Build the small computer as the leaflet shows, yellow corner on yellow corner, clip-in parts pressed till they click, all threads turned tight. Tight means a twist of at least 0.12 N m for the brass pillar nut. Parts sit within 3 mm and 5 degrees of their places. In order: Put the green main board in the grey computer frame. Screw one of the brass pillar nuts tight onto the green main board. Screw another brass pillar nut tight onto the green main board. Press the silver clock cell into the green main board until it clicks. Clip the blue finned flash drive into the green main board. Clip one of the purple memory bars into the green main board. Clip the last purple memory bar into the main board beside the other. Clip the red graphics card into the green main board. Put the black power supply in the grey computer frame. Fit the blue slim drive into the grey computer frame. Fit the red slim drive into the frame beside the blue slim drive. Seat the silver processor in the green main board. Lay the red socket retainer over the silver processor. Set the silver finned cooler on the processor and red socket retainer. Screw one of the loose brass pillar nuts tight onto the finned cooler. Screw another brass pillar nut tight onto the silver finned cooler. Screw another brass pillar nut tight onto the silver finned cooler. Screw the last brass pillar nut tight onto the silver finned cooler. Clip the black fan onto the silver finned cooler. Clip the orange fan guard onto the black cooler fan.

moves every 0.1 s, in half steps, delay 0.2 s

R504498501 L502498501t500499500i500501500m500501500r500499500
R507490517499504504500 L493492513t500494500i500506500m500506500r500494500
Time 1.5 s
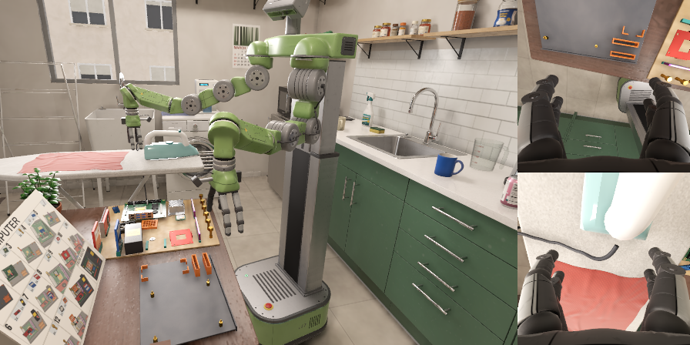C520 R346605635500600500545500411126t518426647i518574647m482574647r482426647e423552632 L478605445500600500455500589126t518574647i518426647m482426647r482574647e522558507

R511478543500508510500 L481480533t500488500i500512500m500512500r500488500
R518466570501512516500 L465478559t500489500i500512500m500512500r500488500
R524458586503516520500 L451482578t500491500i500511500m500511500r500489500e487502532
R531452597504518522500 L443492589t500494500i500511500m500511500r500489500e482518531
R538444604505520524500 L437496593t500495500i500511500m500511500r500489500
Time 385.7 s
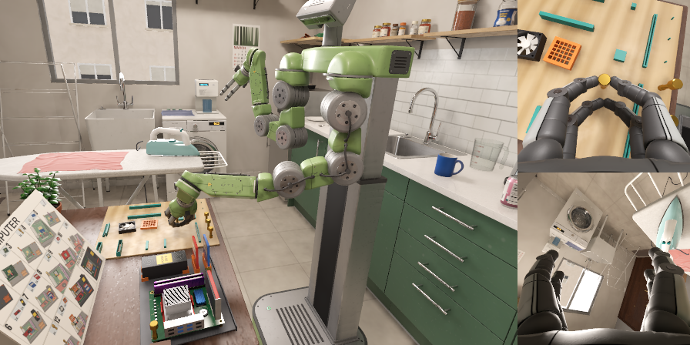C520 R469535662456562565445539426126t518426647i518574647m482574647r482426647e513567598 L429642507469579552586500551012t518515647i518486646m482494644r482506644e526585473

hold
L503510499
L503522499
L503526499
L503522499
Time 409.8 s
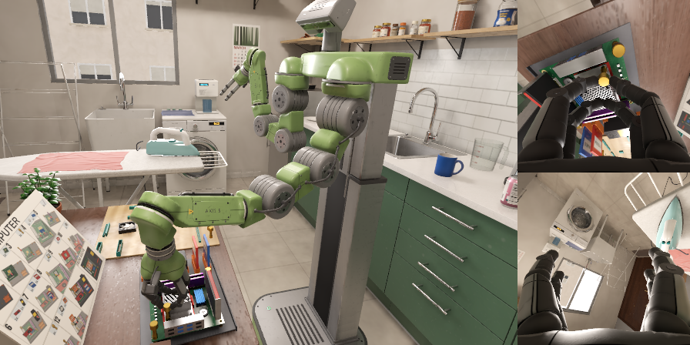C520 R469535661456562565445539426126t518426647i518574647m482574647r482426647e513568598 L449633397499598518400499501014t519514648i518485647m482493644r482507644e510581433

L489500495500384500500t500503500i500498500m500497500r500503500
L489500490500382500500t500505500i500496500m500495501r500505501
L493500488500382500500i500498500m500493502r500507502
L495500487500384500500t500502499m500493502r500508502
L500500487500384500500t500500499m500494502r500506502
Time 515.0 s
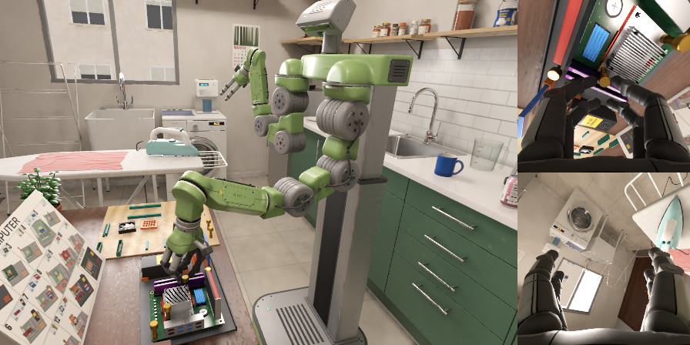C520 R469535662456562565445539426126t518426647i518574647m482574647r482426647e513568599 L452635422484598507435494424019t519518646i518483646m482487645r482513645e527591454

Lt500501500i500506500m500504501r500496501
Lt500499500i500502499m500501500r500499500
Lt500489496i500515493m500513494r500487494
Lt500480492i500527486m500525486r500476487
Lt500475487i500534479m500531480r500469481
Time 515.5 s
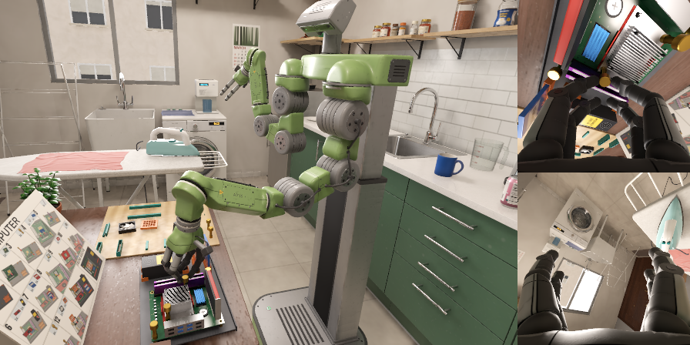C520 R470535662456562565445539426126t518426647i518574647m482574647r482426647e513568599 L452635422484599507435494424014t518516647i518486647m482490646r482510646e527591454

Li500534480m500526483r500475484
Lt500475487i500534480m500526484r500474484
Lt500476488
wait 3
L503500499
L503500499500502500500
L502500501500506500500
L504500502500518500500
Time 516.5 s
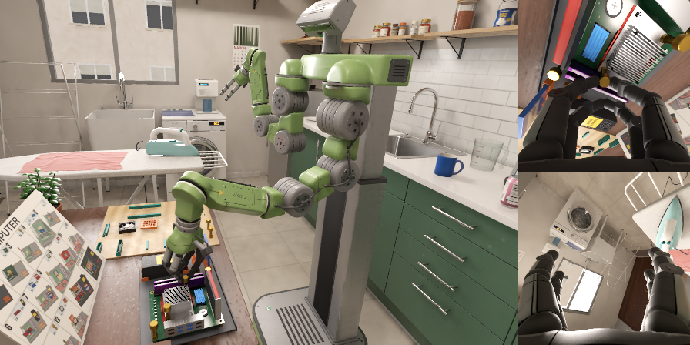C520 R469535662456562565445539426126t518426647i518574647m482574647r482426647e513568599 L452635422484598507435494425011t518514646i518487646m482496643r482505643e528591454

L505500503500530500500
L505500503502536501500
L506498501502538501500
L506500501500540500500
L508500502500540500500
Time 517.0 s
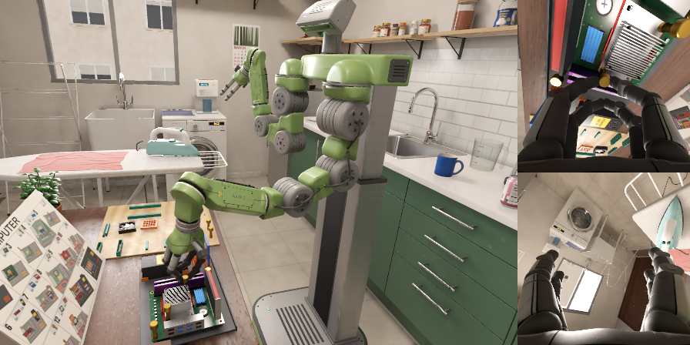C520 R469535662456562565445539426126t518426647i518574647m482574647r482426647e513568599 L452635423486598510422495438011t519514646i518487646m482496643r482505643e527591453

L506500501500538500500
L506500501500538500500
L506498501500538500500
L506500501500540500500
L507500499500540500500
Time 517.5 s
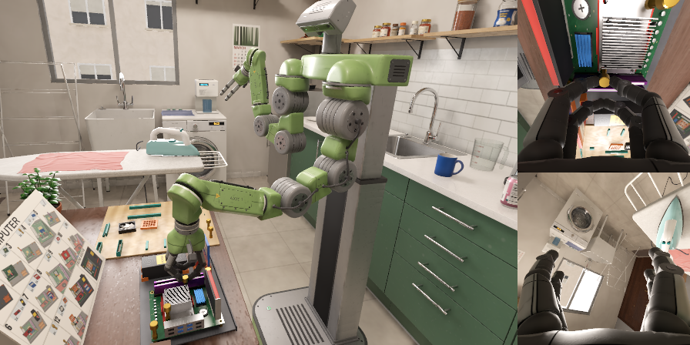C520 R470535662456562565445539426126t518426647i518574647m482574647r482426647e513568599 L454635423490598514404495472011t519514646i518487646m482496643r482505643e525590452

L507498499502536501500
L504498500502522501500
hold
L502500501499502502500
hold
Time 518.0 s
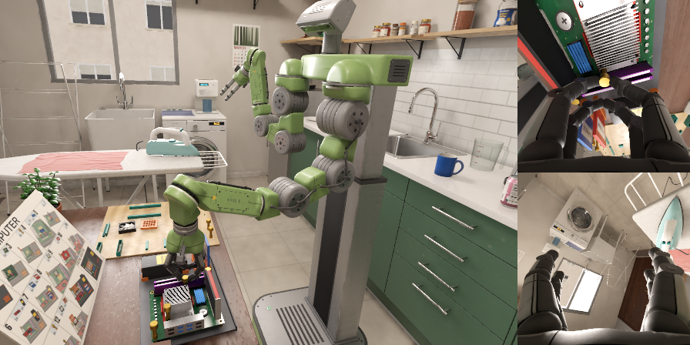C520 R469535662456562565445539426126t518426647i518574647m482574647r482426647e513568599 L455635423495598517400495499011t519514646i518487646m482496643r482505643e523589451

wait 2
Lt499481491i500527487m500520489r500480489
Lt500494498i500510497m500507497r500493497
Lt500501500i500499500m500499500r500501500
Lt500501500r500501500
Lt500502500i500499500m500499500r500501500
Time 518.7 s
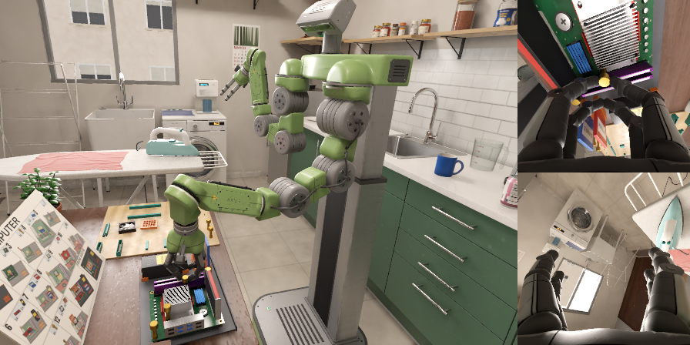C520 R470535662456562565445539426126t518426647i518574647m482574647r482426647e513568598 L455635424494598517400494499012t519515646i518486647m482495644r482506644e524590451

Lt500502500i500499500m500498500r500502500
Lt500503500i500497500m500497500r500503500
L503498499i500497499
Lt500500499
Lt500499500i500499500m500493501r500505501
Lt499500501m500492502r500507502
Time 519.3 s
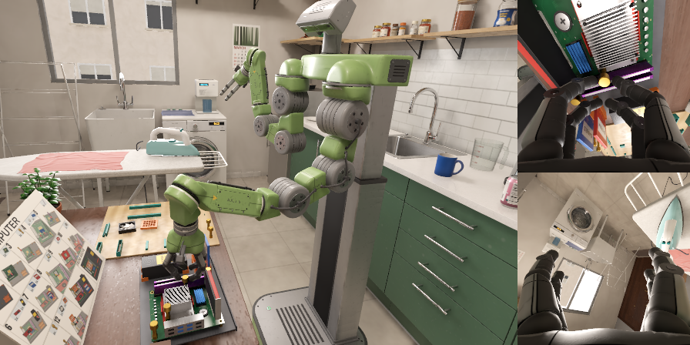C520 R469535662456562565445539426126t518426647i518574647m482574647r482426647e513568599 L455635424494598517400494499021t519519646i518482646m482491644r482510644e524590451

Lt499501501i500499501m500492502r500507502e494512495
hold
Lm500497501r500503501
hold
hold
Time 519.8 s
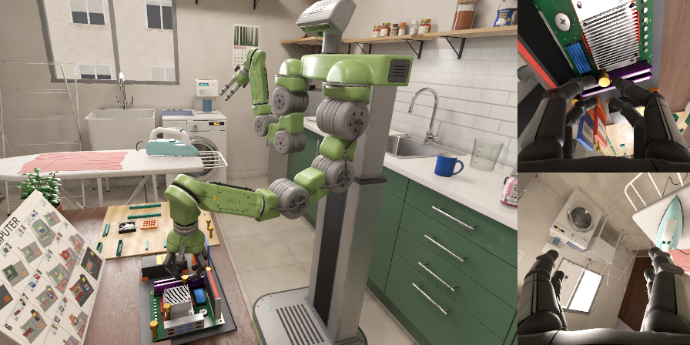C520 R469535662456562565445539426126t518426647i518574647m482574647r482426647e513568599 L455635424494598517400494499022t518519647i518481647m482482646r482518646e524590451

L503492499
L500486500500494500500
L498486499500468500500
L496494500500442500500
L494498499500428500500
L493500497500432500500
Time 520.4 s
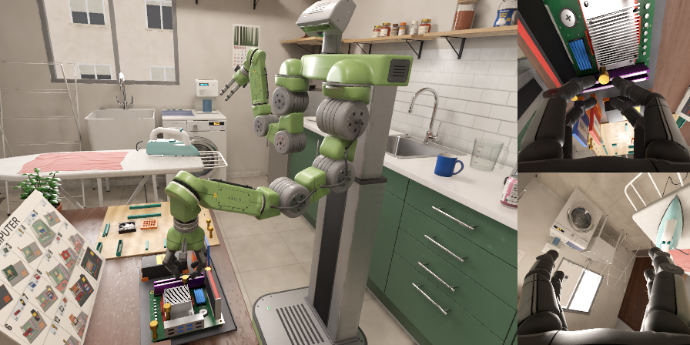C520 R469535662456562565445539426126t518426647i518574647m482574647r482426647e513568599 L454633423491598515403494478022t518519647i518481647m482481647r482519647e525590451

L495506496500456500500
L501512498
L502508501
hold
hold
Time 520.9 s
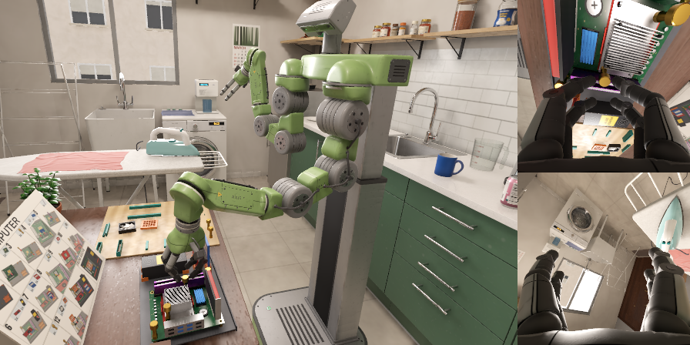C520 R469535662456562565445539426126t518426647i518574647m482574647r482426647e513568599 L453635423487598512415495448022t518519647i518481647m482481647r482519647e526591453

hold
L503500499t500494500i500506500m500505500r500495500
hold
Lt500494500i500506500m500505500r500495500
Lt500500499i500506500m500505500r500495500
Lt500497499i500503499m500501500r500499500
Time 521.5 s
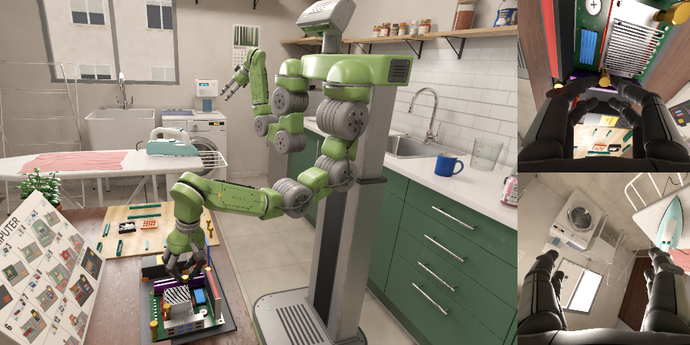C520 R469535662456562565445539426126t518426647i518574647m482574647r482426647e513568599 L453635423486598512415494448015t518516648i518485647m482486647r482514647e526591453

Lt500488495i500515493m500513494r500487494
Lt500478491i500527486m500524487r500476487
Lt500472486i500534479m500531481r500469481
Lm500525485r500475485
Li500535479m500525485r500475485
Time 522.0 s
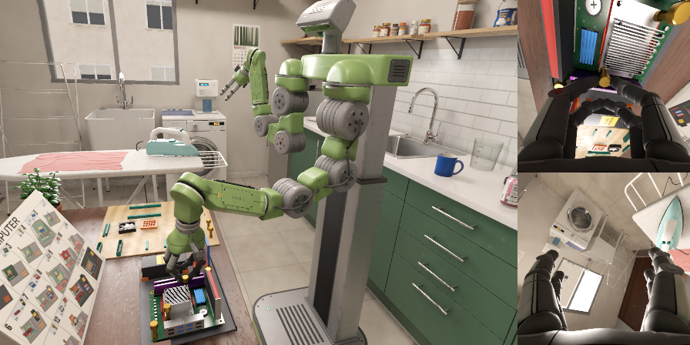C520 R469535662456562565445539426126t518426647i518574647m482574647r482426647e513568599 L453635423487598512415494448011t518514647i518487646m482495643r482505643e526591453

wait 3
L502500501500502500500
hold
L504500500500506500500
L504500500500518500500
L506500501500530500500
L506500501500536500500
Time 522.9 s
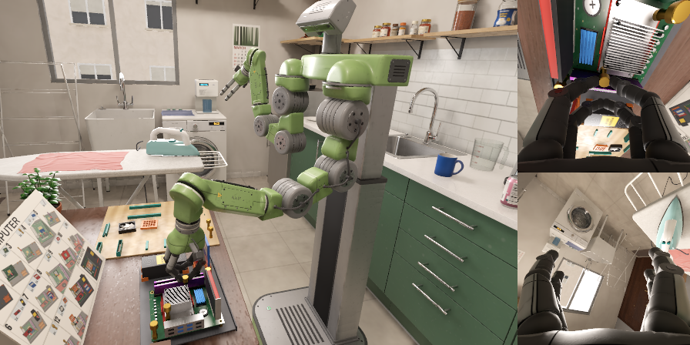C520 R469535662456562565445539426126t518426647i518574647m482574647r482426647e513568599 L453635423487598512413494451011t518514647i518487646m482495643r482505643e526591452

L508500502500538500500
L508500502500540500500
L507500499500540500500
L507500499500538500500
L507500499500538500500
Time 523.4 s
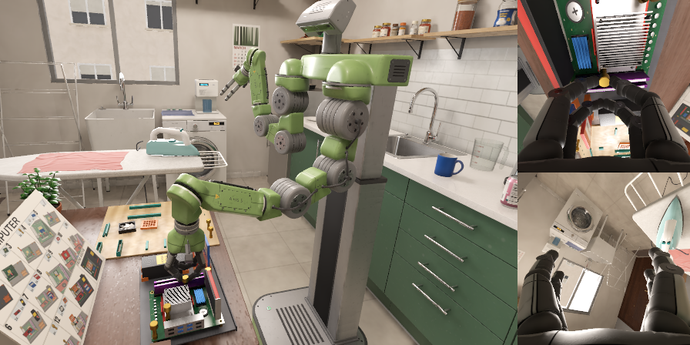C520 R469535662456562565445539426126t518426647i518574647m482574647r482426647e513568599 L454635423492598515402494482011t519514647i518487646m482495643r482505643e524590451

L507500499500540500500
L507498499502540501500
L507498499502538501500
L507500499500536500500
L505500498500524500500
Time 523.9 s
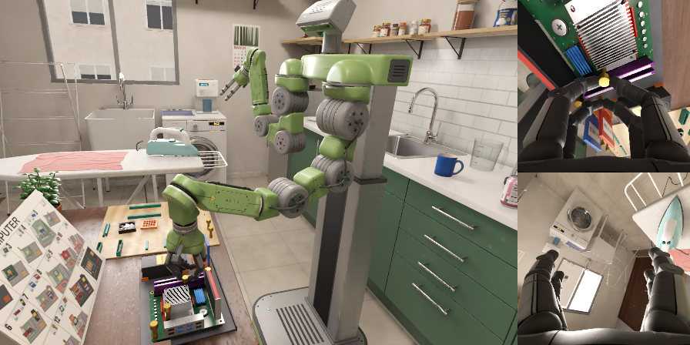C520 R469535662456562565445539426126t518426647i518574647m482574647r482426647e513568599 L455635423497598517401494513011t519514647i518487646m482495643r482505643e523590450

hold
L503500499500502500500
hold
hold
Lt499486494i501519491m500513493r500487493
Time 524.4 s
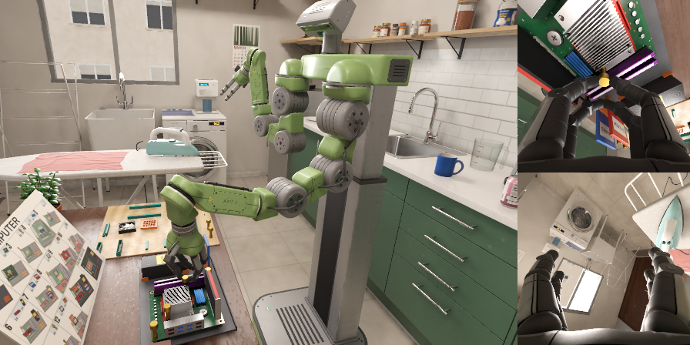C520 R469535662456562565445539426126t518426647i518574647m482574647r482426647e513568599 L456635423500598518405494530011t520514647i518487646m482495643r482505643e522589450

Lt500499500i500501500m500501500r500499500
Lt500501500i500499500m500499500r500501500
Lt500502500i500499500m500499500r500501500
Lt500502499i500499499m500499499r500501499
Lt500502500i500498500m500498500r500502500
Lt499504499i500496499m500493501r500507501
Lt499503500i500496500m500491502r500509502
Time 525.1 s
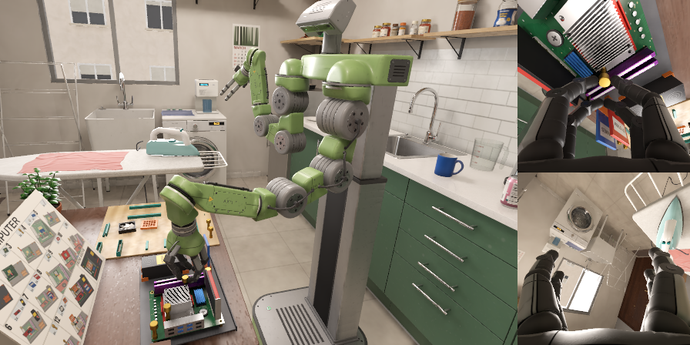C520 R469535662456562565445539426126t518426647i518574647m482574647r482426647e513568599 L456635423500598518405494530017t520517647i518484647m482492643r482508643e522589450

Lt499501500i500498500m500491503r500509503
Lm500494502r500506502
Lm500496501r500504501
Lm500496501
Lm500496501
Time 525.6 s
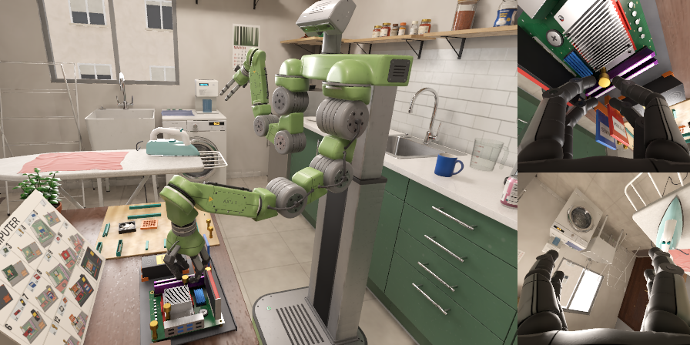C520 R469535662456562565445539426126t518426647i518574647m482574647r482426647e513568599 L456635423500598518405494530022t519519647i518481646m482484646r482518646e522589450

L503498499m500496501
Lm500495501
hold
Lm500495501
L503490499t500501500i500499500m500493501r500501500
L503474499
L501458507500490500500m500496501e499484502
L498444519500472500500i500499500m500501500r500501500
L495446535500450500500m500503499
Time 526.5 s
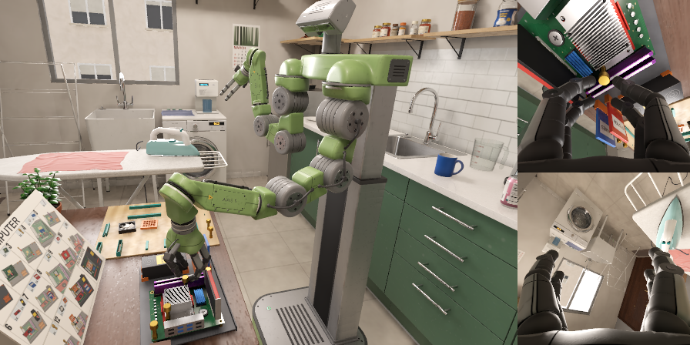C520 R469535662456562565445539426126t518426647i518574647m482574647r482426647e513568599 L456633423500598518405494530023t519520647i518480647m482477647r482520646e521588450

L492458549500428500500
L491472557500416500500e529486538
Re495504506 L490480559499414502500m500501500
L492486560499414502500
L494492559502414501500
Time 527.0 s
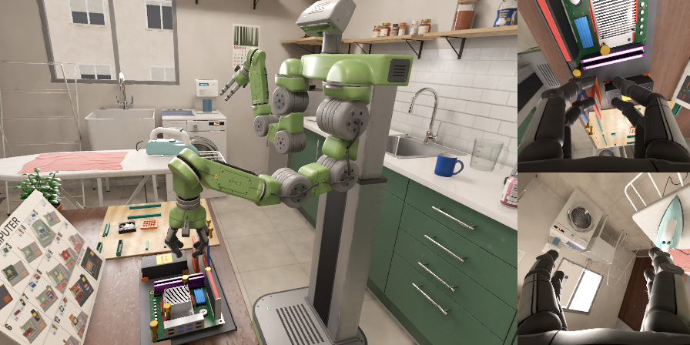C520 R470535662456562565445539426126t518426647i518574647m482574647r482426647e513568599 L454621434490599514404494474025t519520647i518480647m482479646r482520646e527583457

L494492559502412501500
L497496558501412503500
L497498558501412503500e515506529
L499498559501414503500e510506527
L499498559502414501500e501506525
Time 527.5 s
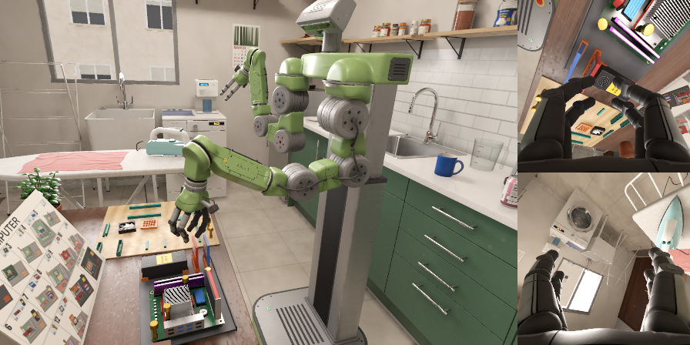C520 R469535662456562565445539426126t518426647i518574647m482574647r482426647e512568599 L451619449481598502450492414025t519520647i518480647m482479646r482520646e534583466

L500498557501412503500e497500525
L501500558501412503500e493498525
L503500559501414503500e489490524
L504500557501414503500
L505500555501412503500e478484523
